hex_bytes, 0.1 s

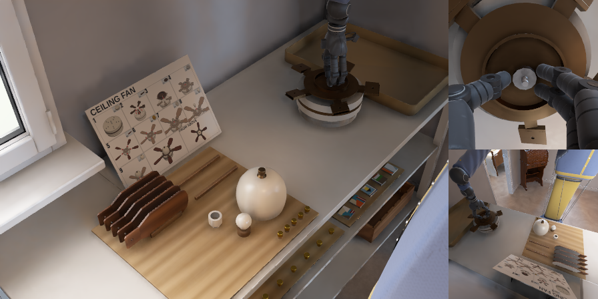R 352 1054 1563, 1 100 -4, 21 -4 -98, 34, tips 0 -29 176, 15 28 178, -15 28 178. Base. Camera 1996, -2 66 75, 100 3 0

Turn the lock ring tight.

7FC7FE80880A81F58EC5E8008008008007EA7FF800800800800800800
